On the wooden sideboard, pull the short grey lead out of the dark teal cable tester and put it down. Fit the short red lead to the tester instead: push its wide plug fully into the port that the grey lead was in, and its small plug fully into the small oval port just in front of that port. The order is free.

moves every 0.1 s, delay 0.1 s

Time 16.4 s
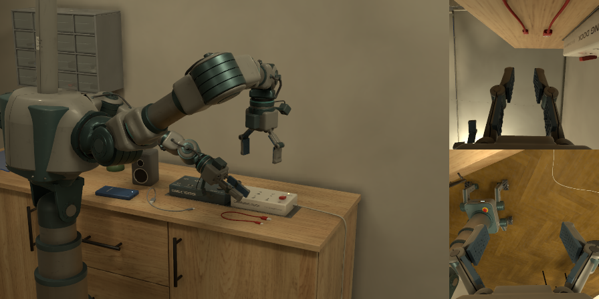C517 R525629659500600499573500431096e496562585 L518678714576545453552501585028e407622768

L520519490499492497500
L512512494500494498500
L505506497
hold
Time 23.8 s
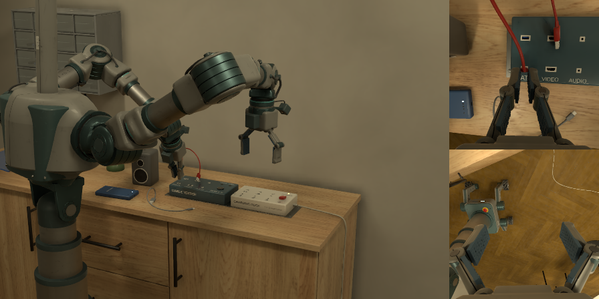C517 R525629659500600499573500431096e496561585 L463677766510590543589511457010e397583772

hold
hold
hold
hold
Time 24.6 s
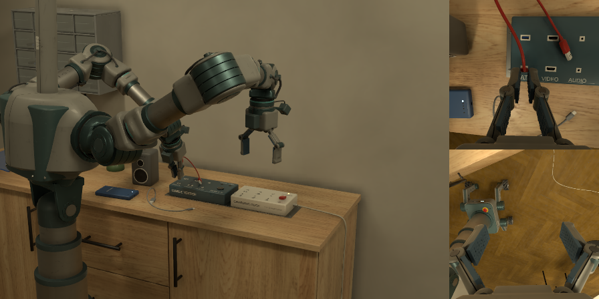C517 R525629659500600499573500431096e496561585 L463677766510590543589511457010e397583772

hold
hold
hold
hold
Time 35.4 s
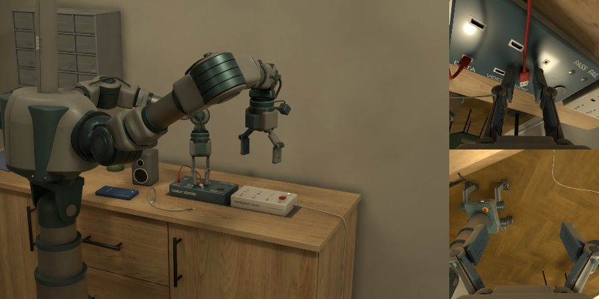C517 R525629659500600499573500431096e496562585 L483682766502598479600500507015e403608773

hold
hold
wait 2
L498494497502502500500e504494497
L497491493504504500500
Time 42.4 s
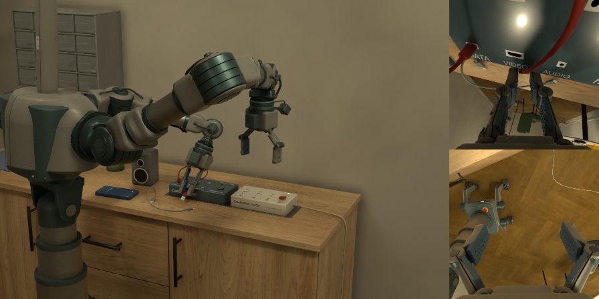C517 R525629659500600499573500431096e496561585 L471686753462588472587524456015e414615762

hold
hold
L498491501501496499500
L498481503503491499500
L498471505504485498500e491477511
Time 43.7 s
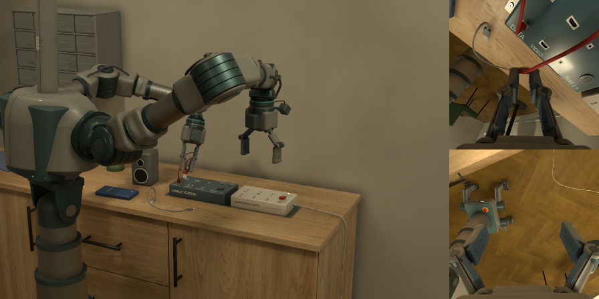C517 R525629659500600499573500431096e496562585 L471669761483594472591526532015e401598773

L498496512509471503500
L498496511509471503500
L498496511509471502500e499488499
L498496512508471503500e500488497
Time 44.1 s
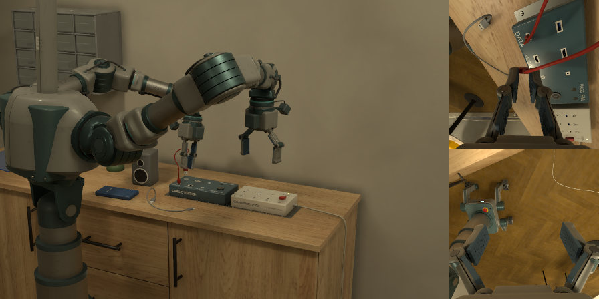C517 R525629659500600499573500431096e496562585 L471668766489597479567523570015e398593774

L498496512507471504500
L499496511505471505500
L498498511503471507500
L498499511501471508500
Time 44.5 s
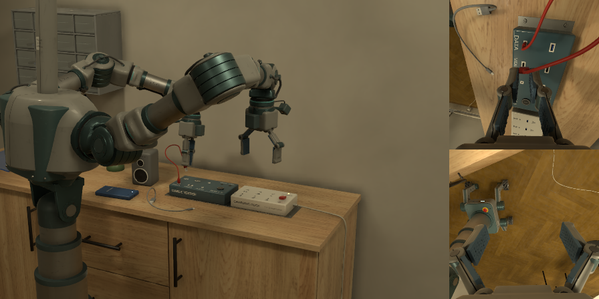C517 R525629659500600499573500431096e496562585 L471667771490598484529519594015e399590773

L497500511500471509500
L497500511500471509500
L498500510500471509500
L498500510499471509500
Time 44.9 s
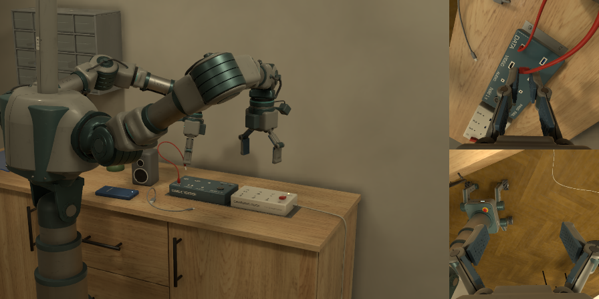C517 R525629659500600499573500431096e496562585 L471667776485597478484519597015e403593771

L497500510499472509500
L497500510499472509500
L497500511499472509500
L498502509499473508500
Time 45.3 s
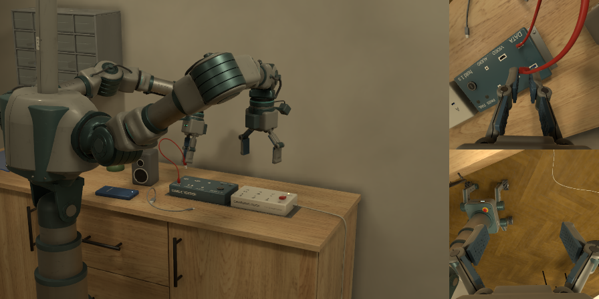C517 R525629659500600499573500431096e496562585 L471668781483594470442515580015e406599769

L498503507499476507500
L498508504499480506500
L498512501498483504500
L498512499498487503500
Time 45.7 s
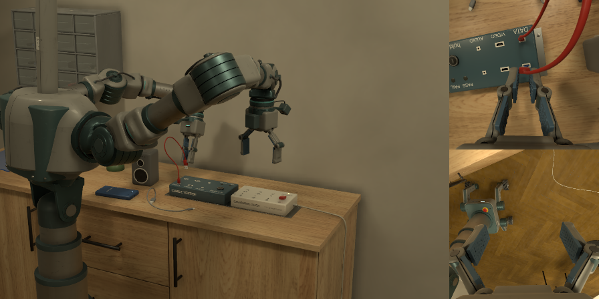C517 R525629659500600499573500431096e496562585 L471671784485591463418509556015e409605768

L497509499498491502500
hold
hold
L498498499500499499500
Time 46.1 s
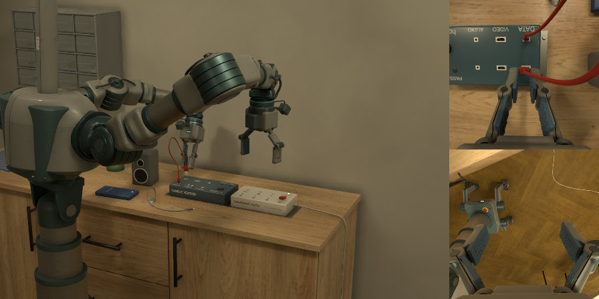C517 R525629659500600499573500431096e496562585 L471674784487590459412508547015e409608768

hold
L497499499500500500500
hold
hold
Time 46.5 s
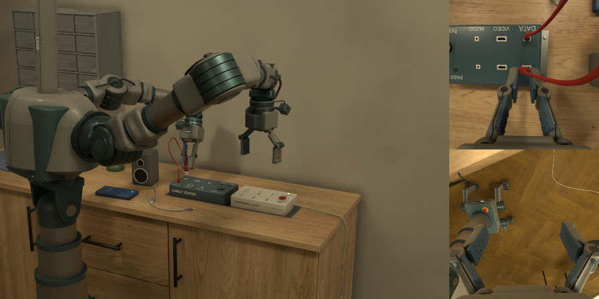C517 R525629659500600499573500431096e496562585 L471675784487590459412508546015e409608768

L497503499
L497508500500499501500
L497509500
L497506499
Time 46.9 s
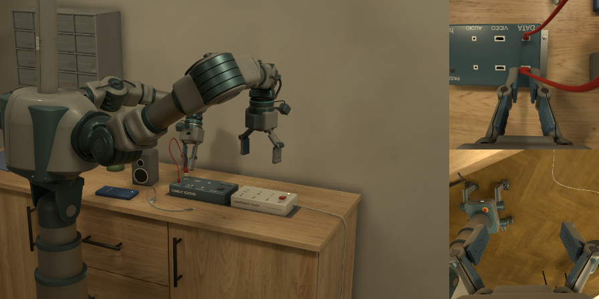C517 R525629659500600499573500431096e496562585 L471677784487590458411508545015e410611767

L497502499
hold
hold
hold
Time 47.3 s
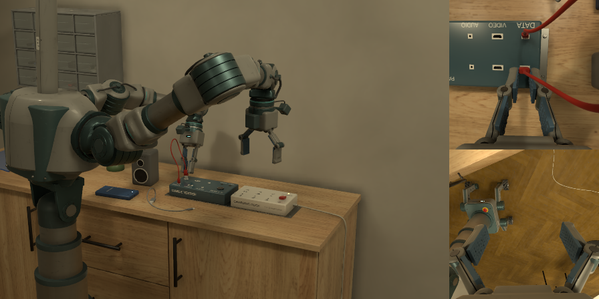C517 R525629659500600499573500431096e496562585 L471679784486590459411507545015e410611767

hold
hold
L497499498
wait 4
L497498499
hold
hold
hold
L498499499
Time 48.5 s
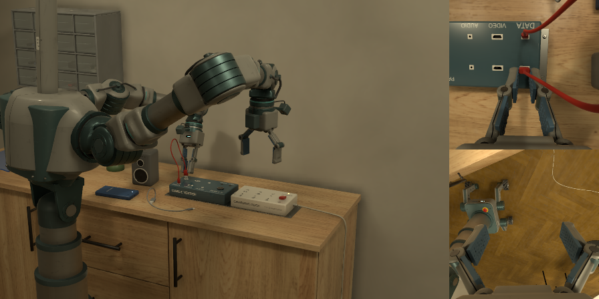C517 R525629659500600499573500431096e496562585 L470679784486590459411507545015e410611767

hold
L498499500
L497500500
hold
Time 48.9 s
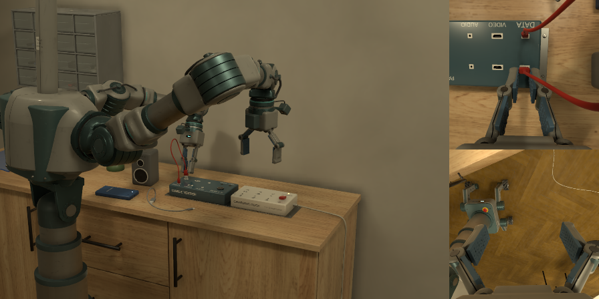C517 R525629659500600500573500431096e496562585 L471679784487590458411508545015e410612766

L495499500
hold
L496499499502500501500
L496499499504500502500
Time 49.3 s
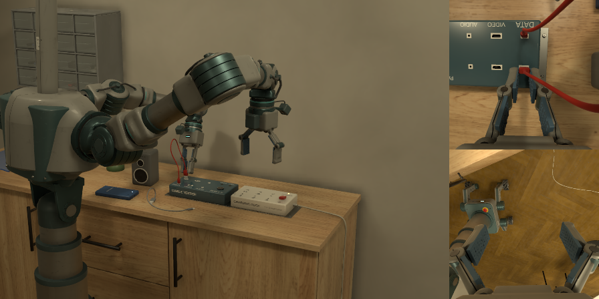C517 R525629659500600499573500431096e496562585 L470679784486590459411507545015e409611767

L496499498504500502500
L497499498504500502500
L497499498504500503500e504502495
L497499498504500503500
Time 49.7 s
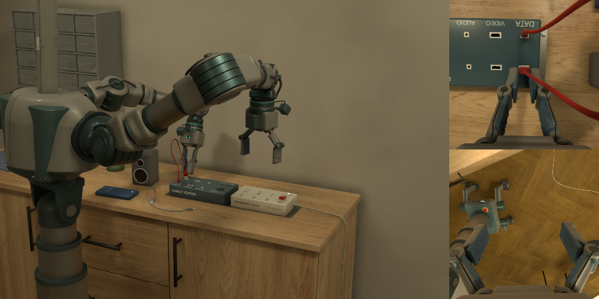C517 R525629659500600499573500431096e496562585 L471679784484592465411501545015e409608767

L497500498
L497500498501500501500
L497501499
hold
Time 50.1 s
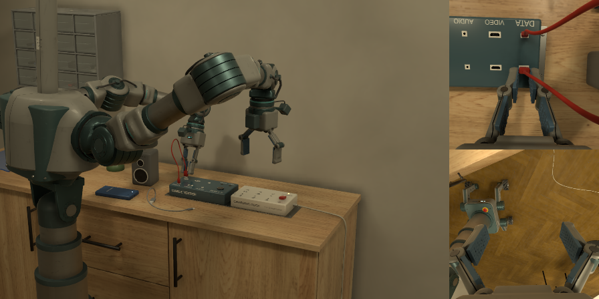C517 R525629659500600499573500431096e496561585 L471679784482593467411499545015e410608767

L497501499
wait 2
L497502499
L497503499
L497504499
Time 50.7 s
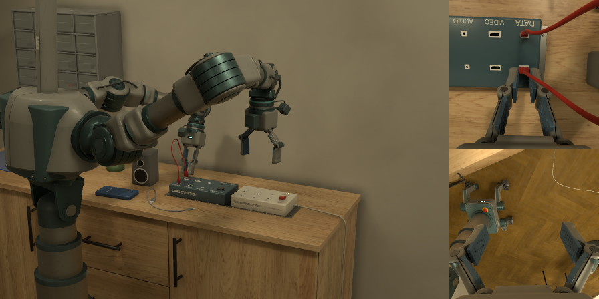C517 R525629659500600499573500431096e496561585 L471679784482593467411499545015e410609767

L497505499
L497505499
L497506498
L497507498
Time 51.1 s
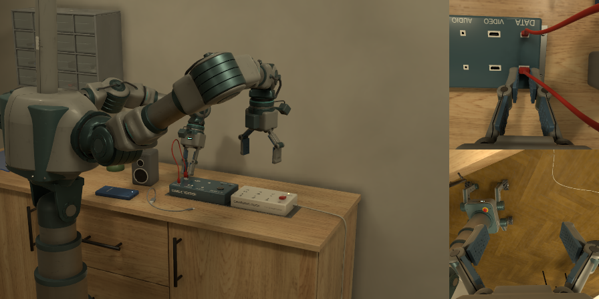C517 R525629659500600500573500431096e496561585 L471680784482593467411499545015e410610766

L497508499
L497509499
L497510499
L497508499
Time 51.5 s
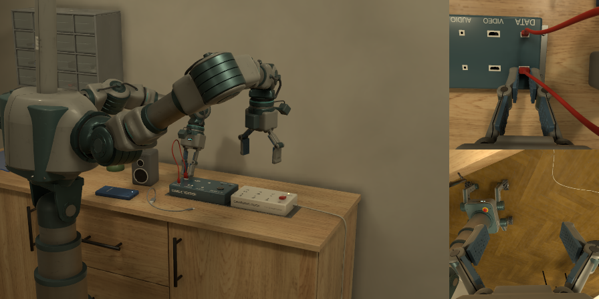C517 R525629659500600500573500431096e496561585 L471681784482593467411499545015e411611766

hold
hold
L497504499
L497501499
L497499499
